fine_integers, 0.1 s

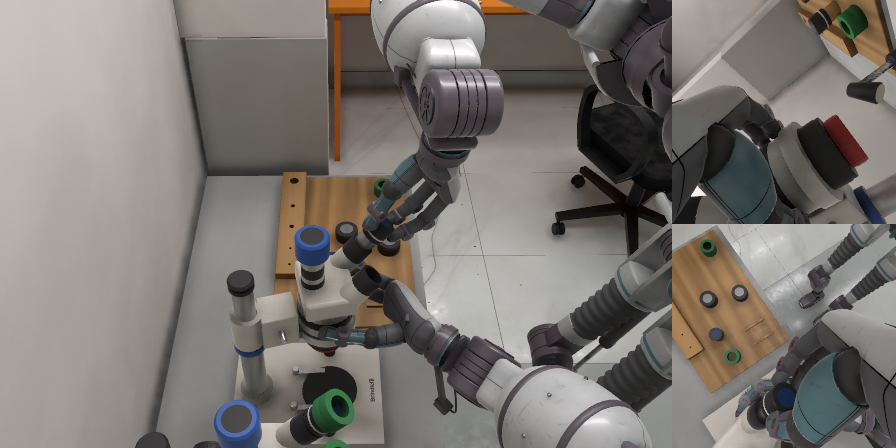R 541 163 1198, 65 14 -75, -65 -41 -64, 28, tips 22 33 153, 34 81 154, 9 81 154. L 621 214 1066, 99 -3 10, 4 100 0, 81, tips 21 -7 153, 34 -109 155, 9 -109 154. Base. Camera 618 868 1893, 0 -71 -70, -100 1 0
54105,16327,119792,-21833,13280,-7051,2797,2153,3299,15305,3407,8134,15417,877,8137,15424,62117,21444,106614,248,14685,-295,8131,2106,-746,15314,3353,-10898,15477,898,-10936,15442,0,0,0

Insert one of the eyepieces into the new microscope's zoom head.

54757,16470,119043,-21830,13277,-7058,1350,2337,5153,14818,3268,7247,15222,850,7236,15119,62129,21443,106620,242,14686,-302,6674,2267,-3530,15108,3314,-9637,15474,858,-9626,15275,1,15,2
